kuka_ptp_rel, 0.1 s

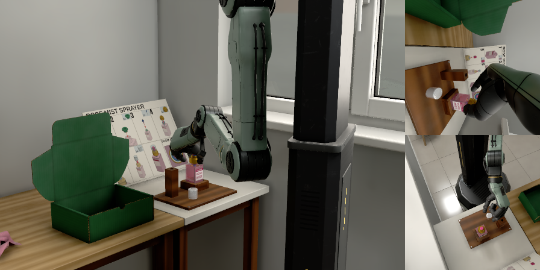R joints 52 -11 115 10 -50 -68, 386 -383 138, 0 -68 -73, 100 -2 1, 24, tips 19 26 149, 20 87 150, 8 52 83, -14 49 77. Torso joints 744. Camera -366 1412 669, 36 -91 -22, -93 -37 1

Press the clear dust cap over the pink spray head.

PTP_REL {A1 -0.05, A2 -2.44, A3 -0.20, A4 2.30, A5 2.49, A6 -2.97}
GRIP(25.6)
